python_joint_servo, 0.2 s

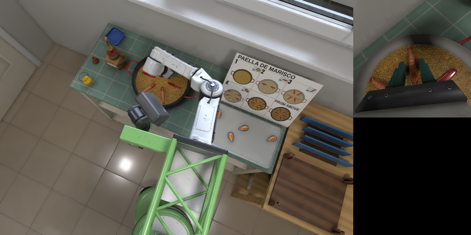R joints 6 75 -95 75 -136 92 109, 877 234 823, 45 -33 -83, -59 -81 0, 37. Torso joints 406. Base. Camera 306 27 2004, 25 9 -96, 30 -95 0
arm.servo_j([0.101, 1.303, -1.666, 1.304, -2.368, 1.600, 1.907])
arm.gripper.move(0.037)
torso.move(0.406)
base.move(0.000, 0.000, 0.000)

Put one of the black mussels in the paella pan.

arm.servo_j([0.115, 1.325, -1.657, 1.337, -2.351, 1.624, 1.907])
arm.gripper.move(0.053)
